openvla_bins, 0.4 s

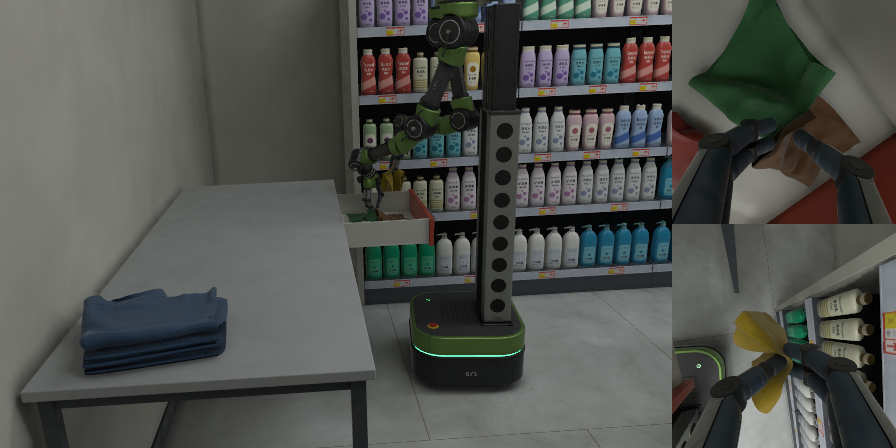R 279 -263 2895, -19 77 62, -3 -63 78, 0, tips 0 -5 144, 12 8 146, -12 8 146. L 171 -81 2645, 11 95 30, 75 -28 60, 18, tips 0 19 145, 12 -16 146, -12 -17 146. Base. Camera 1452, -4 -95 -30

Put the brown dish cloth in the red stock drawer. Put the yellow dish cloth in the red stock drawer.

128 128 128 128 128 128 0 128 128 128 128 128 128 128 128 128 129 115 124 128 145 146 26 128 127 128 128 129 128 128 129 128 128 128 128
